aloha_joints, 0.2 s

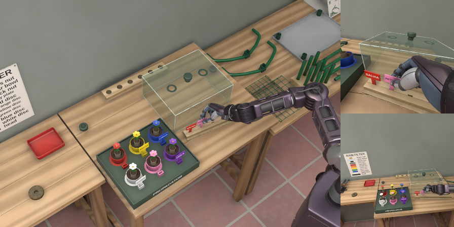R joints 91 54 -102 105 -144 50 -63, 610 -174 64, 37 45 -81, 85 -51 10, 1, tips 13 32 105, 20 47 105, 5 46 105, -8 34 56, -17 33 50. Torso joints 515. Base. Camera 143 793 1511, 33 -50 -80, -81 -58 3
[1.596, 0.935, -1.787, 1.833, -2.511, 0.872, -1.094, 0.02, 0.013, 0.032, 0.105, 0.020, 0.047, 0.105, 0.005, 0.046, 0.105, -0.008, 0.034, 0.056, -0.017, 0.033, 0.050, 0.515, 0.000, 0.000, 0.000]

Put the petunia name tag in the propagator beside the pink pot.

[1.608, 0.936, -1.785, 1.837, -2.496, 0.878, -1.103, 0.00, 0.013, 0.037, 0.105, 0.020, 0.042, 0.105, 0.005, 0.041, 0.105, -0.008, 0.034, 0.055, -0.017, 0.033, 0.050, 0.515, 0.000, 0.000, 0.000]
